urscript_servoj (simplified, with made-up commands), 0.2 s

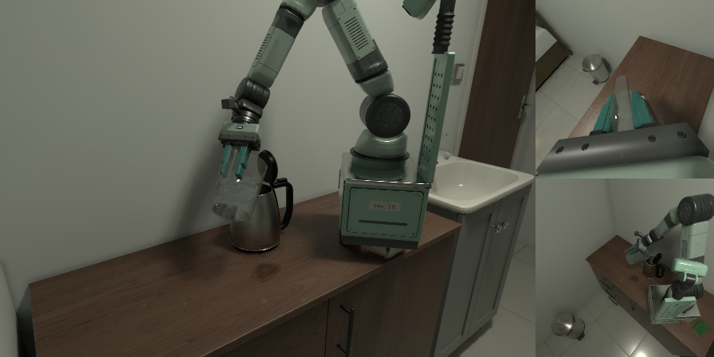R joints -5 23 13 129 79 37 42, 365 223 1074, 8 70 -71, 99 -10 0, 26. Camera 149 985 1341, 16 -93 -34, -99 -17 0
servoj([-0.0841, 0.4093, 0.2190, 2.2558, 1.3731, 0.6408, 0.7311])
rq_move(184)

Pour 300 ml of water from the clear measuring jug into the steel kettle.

servoj([-0.0027, 0.4233, 0.2282, 2.2859, 1.4551, 0.7559, 0.5954])
rq_move(254)
